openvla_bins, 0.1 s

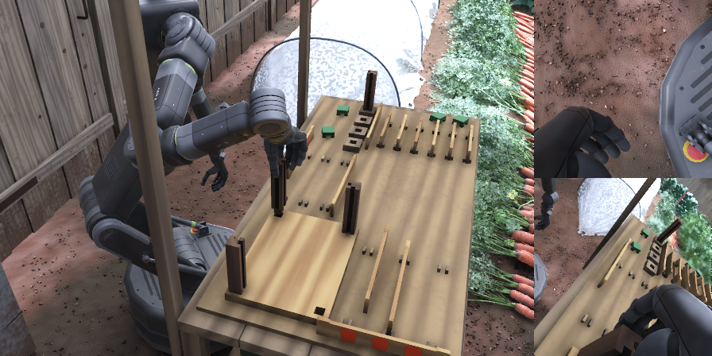R 26 -24 1158, 1 82 58, 34 -55 76, 21, tips 15 30 124, 21 66 126, 4 66 125, -12 60 122, -27 62 109. L -238 32 2156, -60 75 26, -73 -39 -57, 42, tips 15 -18 125, 21 -75 125, 4 -75 125, -12 -76 122, -27 -78 109. Base. Camera 1672, -1 -82 -57

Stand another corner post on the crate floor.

128 130 129 128 128 128 18 128 128 128 128 128 128 128 128 128 128 128 128 128 128 128 128 128 128 128 128 128 110 128 128 128 128 128 128 128 128 128 128 128 128 128 128 128 128 128 128
